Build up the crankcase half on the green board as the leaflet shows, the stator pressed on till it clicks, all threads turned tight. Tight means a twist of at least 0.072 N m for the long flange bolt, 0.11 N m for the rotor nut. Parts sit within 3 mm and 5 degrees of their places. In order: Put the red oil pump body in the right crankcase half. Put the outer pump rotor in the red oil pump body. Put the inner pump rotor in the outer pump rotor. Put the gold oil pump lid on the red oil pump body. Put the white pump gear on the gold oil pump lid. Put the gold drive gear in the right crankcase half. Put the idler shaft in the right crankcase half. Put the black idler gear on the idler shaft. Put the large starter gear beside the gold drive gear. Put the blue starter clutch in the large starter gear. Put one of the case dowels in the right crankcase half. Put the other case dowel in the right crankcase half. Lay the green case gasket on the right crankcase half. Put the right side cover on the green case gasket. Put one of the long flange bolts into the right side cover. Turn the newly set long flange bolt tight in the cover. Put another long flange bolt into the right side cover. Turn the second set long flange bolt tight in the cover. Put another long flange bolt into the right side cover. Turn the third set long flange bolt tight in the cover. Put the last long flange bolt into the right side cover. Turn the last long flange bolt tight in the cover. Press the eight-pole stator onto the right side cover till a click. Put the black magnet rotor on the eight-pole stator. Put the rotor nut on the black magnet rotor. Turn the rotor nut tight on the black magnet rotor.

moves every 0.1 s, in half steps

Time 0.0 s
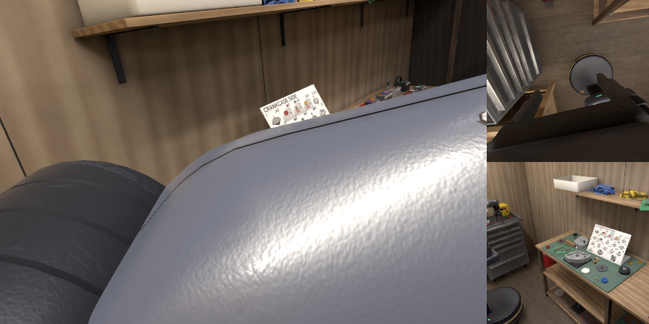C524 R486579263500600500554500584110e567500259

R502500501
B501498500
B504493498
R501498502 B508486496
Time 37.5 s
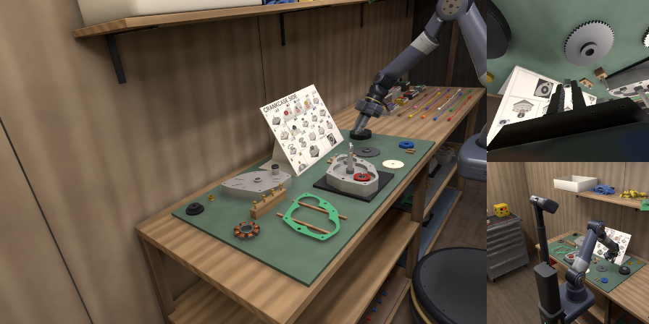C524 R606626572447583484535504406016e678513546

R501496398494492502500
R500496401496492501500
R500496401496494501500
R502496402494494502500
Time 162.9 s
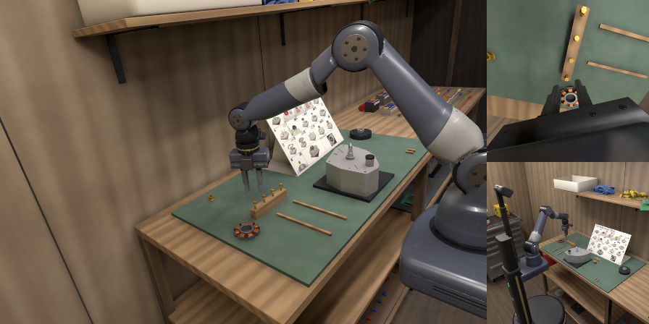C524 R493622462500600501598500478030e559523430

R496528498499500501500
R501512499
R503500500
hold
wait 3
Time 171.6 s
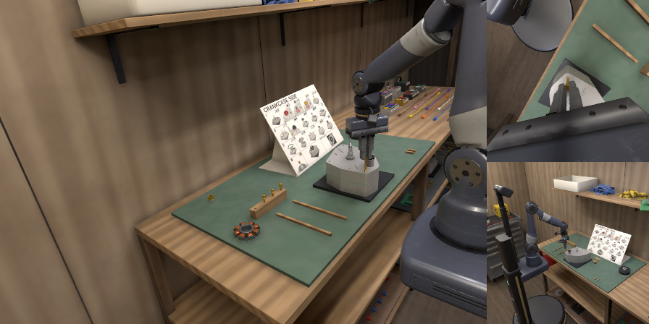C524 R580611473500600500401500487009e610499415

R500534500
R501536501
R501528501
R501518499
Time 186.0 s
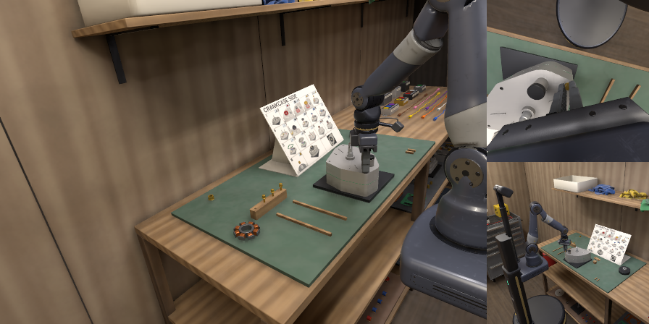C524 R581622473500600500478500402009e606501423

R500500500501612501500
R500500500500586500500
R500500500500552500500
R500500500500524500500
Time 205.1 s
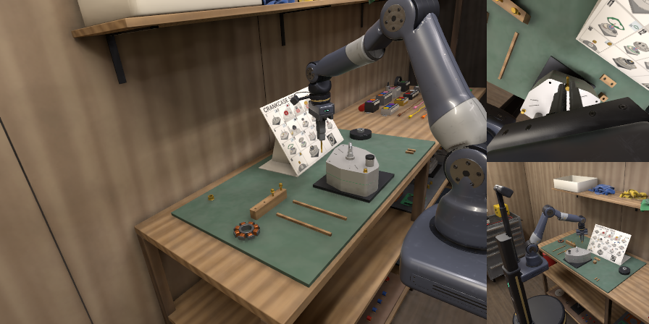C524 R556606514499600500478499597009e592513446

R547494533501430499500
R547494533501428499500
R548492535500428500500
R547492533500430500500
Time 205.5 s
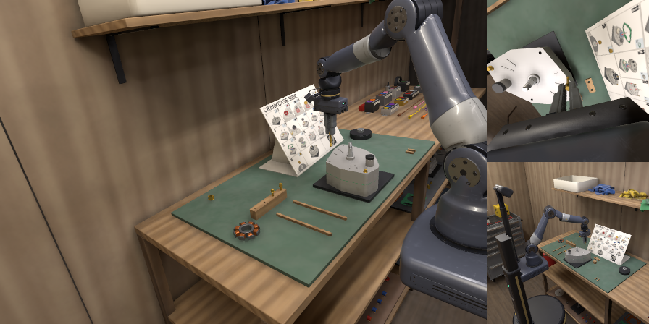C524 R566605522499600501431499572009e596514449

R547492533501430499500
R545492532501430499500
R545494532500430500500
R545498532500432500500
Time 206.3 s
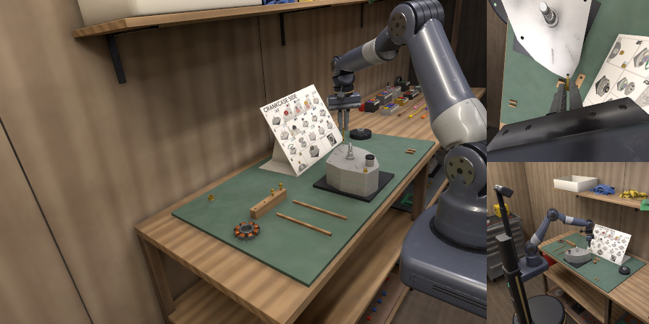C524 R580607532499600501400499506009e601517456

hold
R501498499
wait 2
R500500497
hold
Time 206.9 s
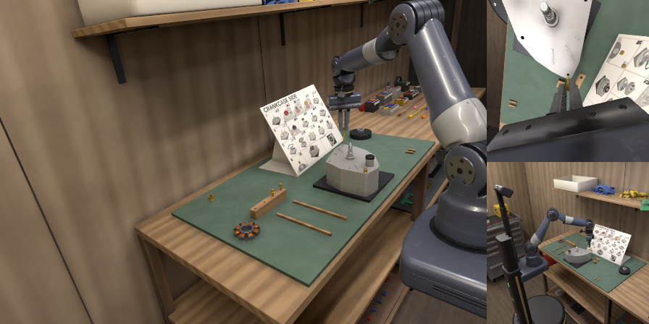C524 R580607532499600501400499507009e602517456

R499498499
hold
hold
hold
R500508497
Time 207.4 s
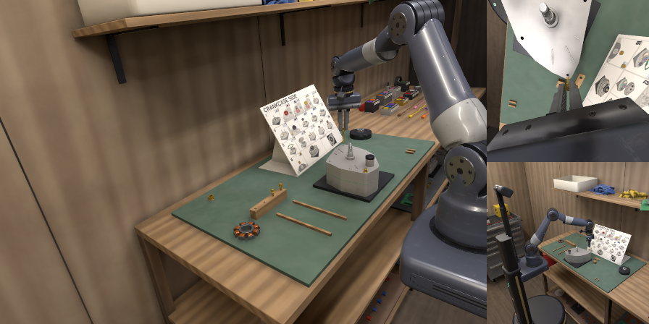C524 R580607532499600501400499507009e601517456

R502516496
R500518497
R501516499
R501510499
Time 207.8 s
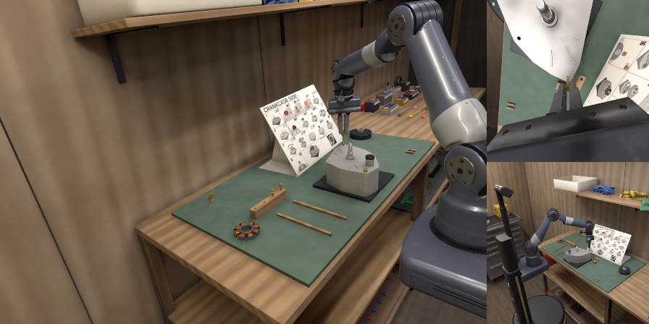C524 R580611532499600501400499507009e601518457

hold
hold
R500516497
R500532497
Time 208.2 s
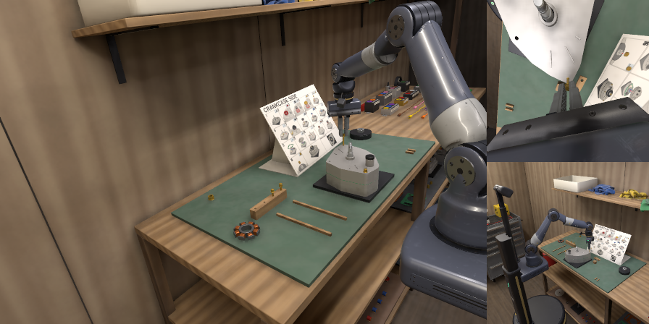C524 R580614531499600501400499507009e601518458

R500536500
R500528500
R501518499
R501510499
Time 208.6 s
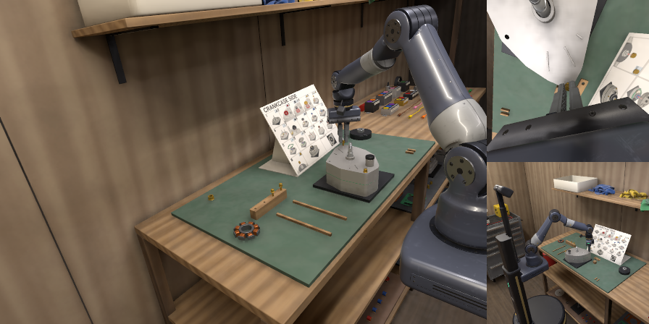C524 R580619532499600501400499507009e600520460

R501506499
R501506499
R501504499
R501504499500502500500
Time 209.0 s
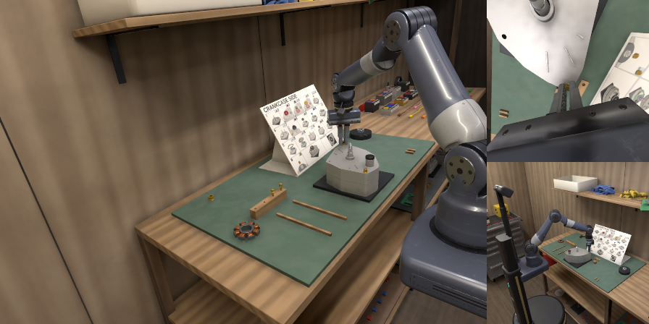C524 R580621532499600501400499507009e600521461

R501502499500516500500
R501502499500538500500
R501502499500570500500
R501502499500596500500
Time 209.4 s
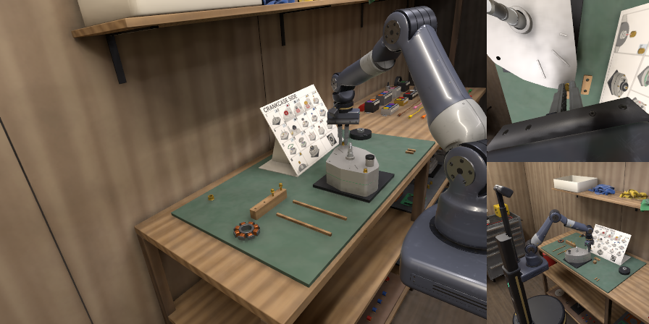C524 R580621532499600501407499536009e600521461

R501502499500606500500
R501502499500610500500
R501502499500610500500
R501502499500610500500
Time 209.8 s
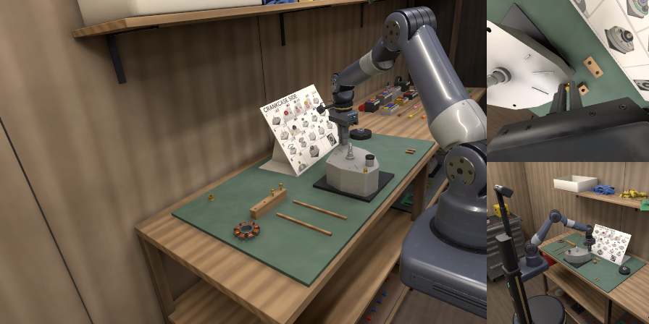C524 R580621532500600501471499596009e600521461

R501502499501612501500
R503502497501612501500
R503502497500610500500
R503502497499612501500
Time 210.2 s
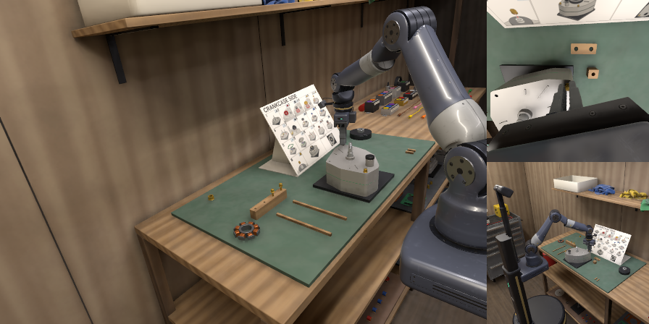C524 R580621532500600501552499585009e600521461

R502502496499612501500
R502502496500612500500
R502502496500612500500
R502502496499610501500
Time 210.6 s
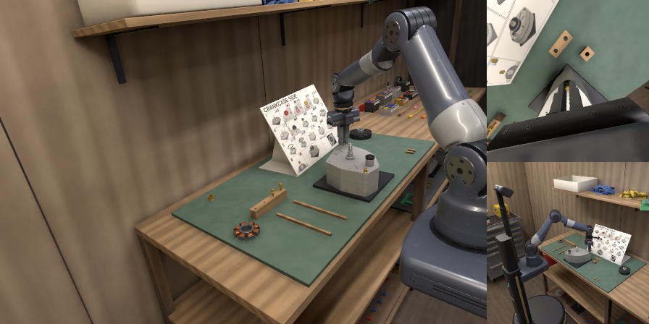C524 R580621532500600501596500528009e600521461

R502502496500610503500
R502502496501612501500
R502502496500612500500
R500502497499610501500
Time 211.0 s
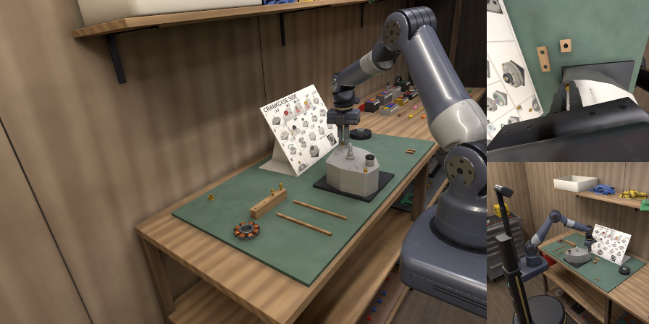C524 R580621532500600501580501440009e600521461

R499502496499612501500
R499502496499612501500
R500502497501612501500
R500502497501612501500
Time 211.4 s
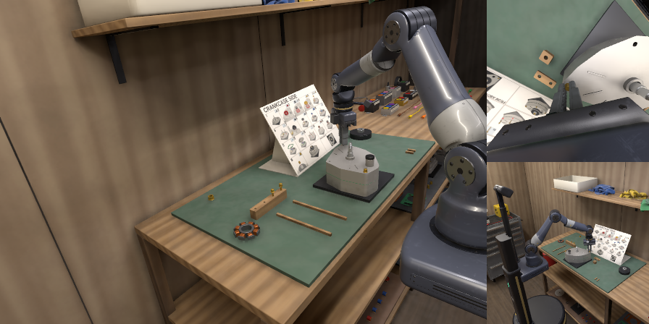C524 R580621532500600501509501400009e600521461

R500502497500610503500
R500502497500612503500
R499502499500610500500
R499502499500606500500
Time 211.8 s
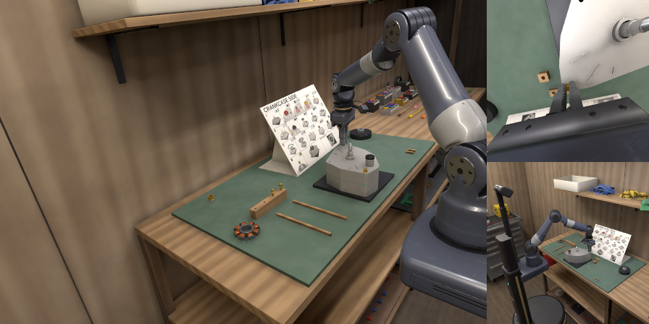C524 R580621532500600501432501426009e600521461

R499502499501582501500
R499502499501550501510
R499502499500510500508
R501500499500472500500
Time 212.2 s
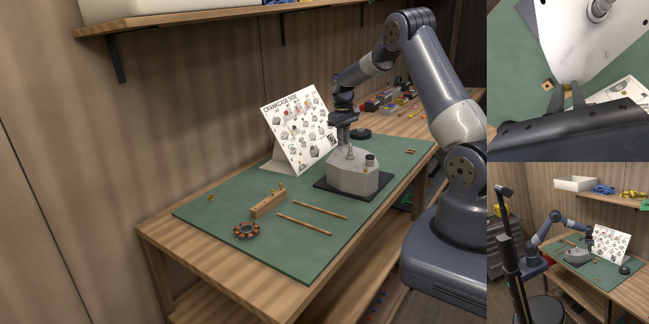C524 R580622532500600501416500445017e600521461

R501498499500430500500
R501498499500398500500
R500498500500384500500
R501498499500382500500
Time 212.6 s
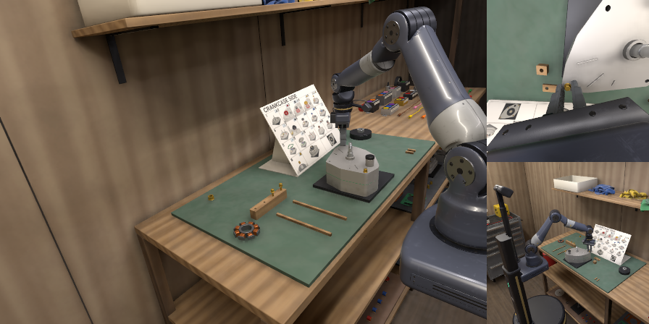C524 R580621532500600501466501406017e600521461

R501498499500382500500
R501498499500384500500
R501498499500382500500
R500498497500382500500
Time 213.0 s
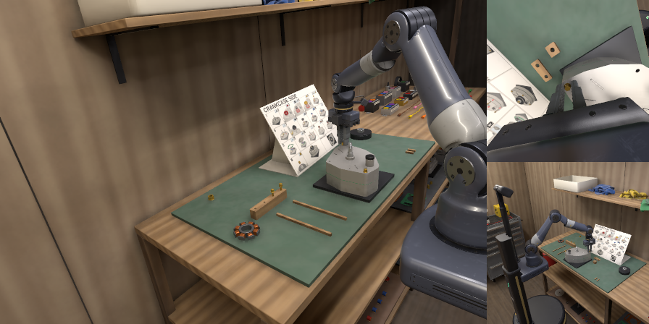C524 R580621532500600501562501421017e600521461

R499498499500382500500
R500500500500380500500
R501500499500382500500
R501498499500382500500
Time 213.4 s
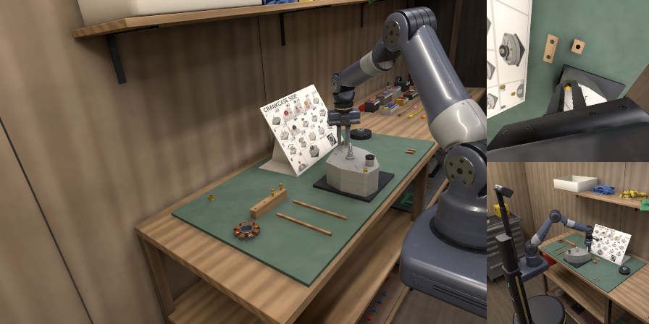C524 R580621532499600501600501499017e600521461

R501498499501382499500
R501498499501382499500
R500498497500382500500
R500498500499382499500
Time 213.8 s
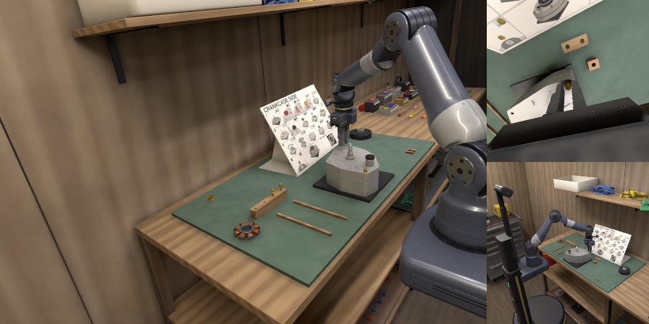C524 R580621532499600501563500578017e600521461

R501498499500380500500
R501500499500382500500
R501498499500382500500
R500498500500384500500
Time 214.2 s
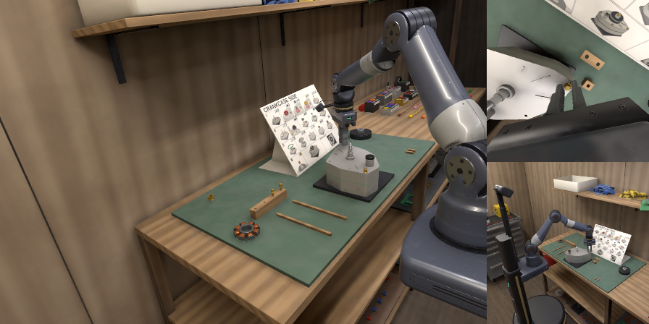C524 R580621532499600500479500598017e600521461

R501498499500382500500
R501500499500386500500
R500500497500414500500
R500498497500446500500
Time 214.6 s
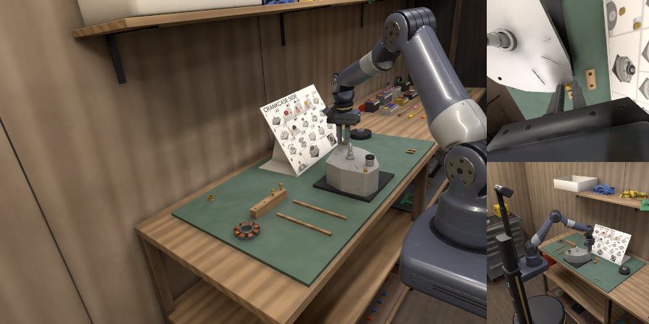C524 R580621532500600500419500559017e600522461

R501498499500476500500
hold
hold
hold
R500498497501516501483
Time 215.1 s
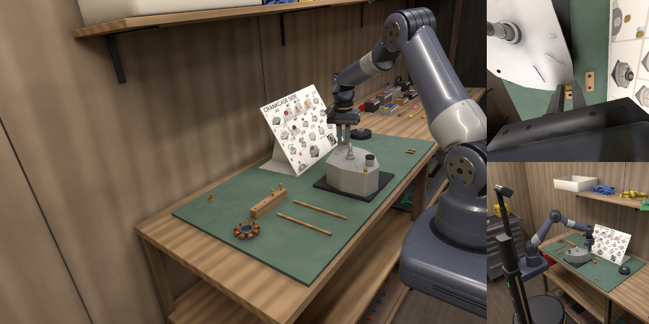C524 R580621532500600500415500553017e600522461

R500498497500538500500
R501498499500572500500
R501500499501602499500
R501500499500616500500
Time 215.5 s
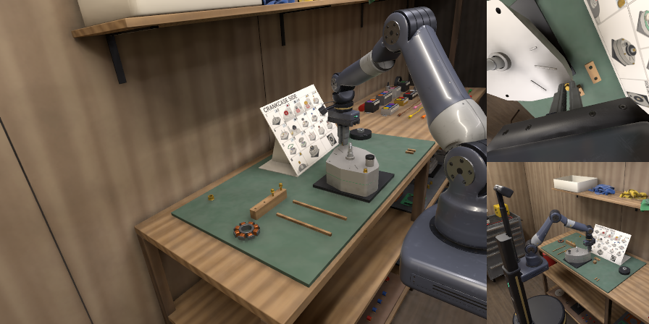C524 R580621532500600501453499588009e600521461

R501500499500618500500
R501500499500618500500
R501500499500618500500
R501500499500618500500
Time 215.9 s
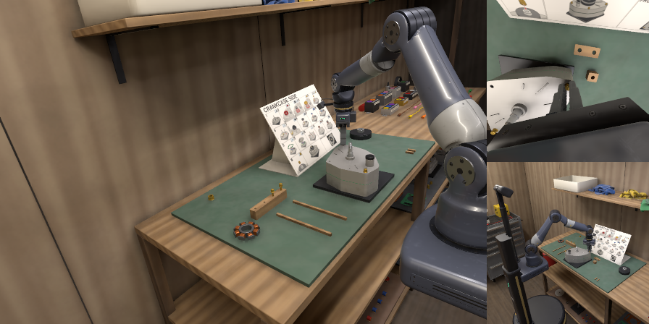C524 R580621532500600501540500592009e600521461

R501500499500616500500
R501500499500618500500
R501500499500618500500
R501500499500620500500
